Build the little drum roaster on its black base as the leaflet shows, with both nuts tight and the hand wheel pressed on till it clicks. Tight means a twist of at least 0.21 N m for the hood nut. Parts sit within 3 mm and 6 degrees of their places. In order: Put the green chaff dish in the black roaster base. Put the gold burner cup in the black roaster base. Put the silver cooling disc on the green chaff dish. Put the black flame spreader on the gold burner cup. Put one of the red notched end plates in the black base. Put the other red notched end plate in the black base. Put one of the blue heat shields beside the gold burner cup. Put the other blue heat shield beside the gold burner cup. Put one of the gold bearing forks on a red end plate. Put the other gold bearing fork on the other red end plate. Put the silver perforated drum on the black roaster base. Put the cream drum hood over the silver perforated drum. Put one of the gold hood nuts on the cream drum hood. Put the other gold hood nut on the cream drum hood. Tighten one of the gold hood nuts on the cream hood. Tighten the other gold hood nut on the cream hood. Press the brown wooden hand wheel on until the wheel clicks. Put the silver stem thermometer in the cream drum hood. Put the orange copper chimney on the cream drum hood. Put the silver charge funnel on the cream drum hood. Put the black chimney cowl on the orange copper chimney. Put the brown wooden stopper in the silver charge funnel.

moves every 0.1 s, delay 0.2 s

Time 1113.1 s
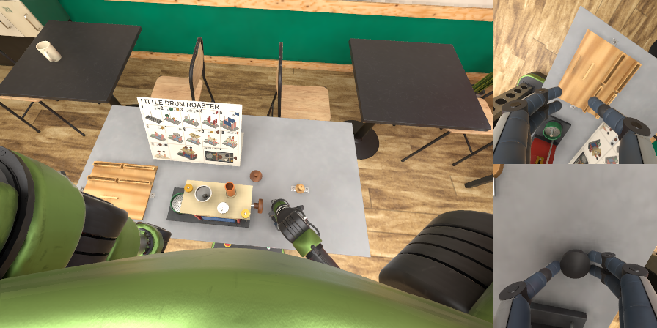C566 R534722285500600500527501404039t500471645i512528647m488527646e588643201 L357667291500600500467500594038t500528645i512473646m488473646e434655253

R500477500t500511497m500492498
R498460500i500490498m500491498
R496445501t500511497
R492436502t500513496i500489497m500489497
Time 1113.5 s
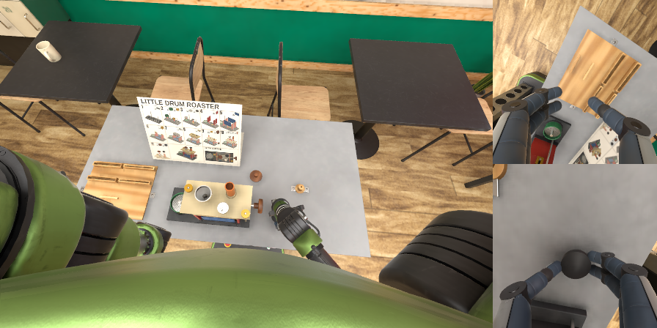C566 R534719285500600501527501404036t500473645i512527647m488527646e588642200 L357667291500600500467500594038t500528645i512473646m488473646e434655253

R487433504t500515496m500488497
R481433506i500490497m500487497
R475435508
R469438510m500487496
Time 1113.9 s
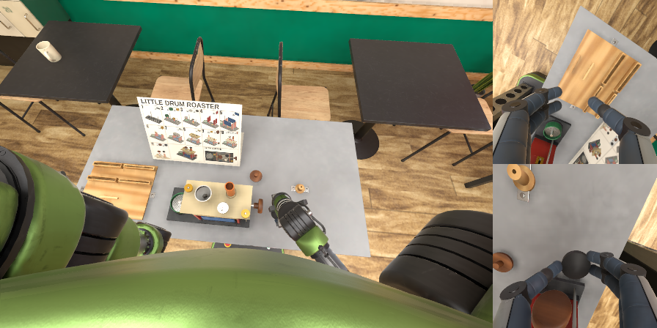C566 R531700286500600501527501404035t500474645i512525646m488527646e590642201 L357667291500600500467500594038t500528645i512473646m488473646e434655253

R463442512
R457446514
R452451515
R448454516
